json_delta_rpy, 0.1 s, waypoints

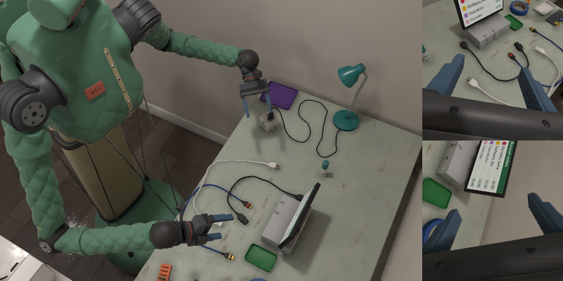R 673 -54 292, 46 76 -45, 16 42 89, 93. L 479 407 283, 67 -55 -50, -66 -74 -8, 75. Camera 1088 -504 1663, -40 41 -82, 77 63 -6

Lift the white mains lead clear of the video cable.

{"right": {"position": {"x": 2.6, "y": 28.5, "z": 10.0}, "rotation": {"roll": 10.0, "pitch": -3.5, "yaw": 5.0}, "grip": 0.82}, "left": {"position": {"x": -2.9, "y": -27.9, "z": -10.0}, "rotation": {"roll": 0.2, "pitch": 0.4, "yaw": -0.3}, "grip": 0.63}}
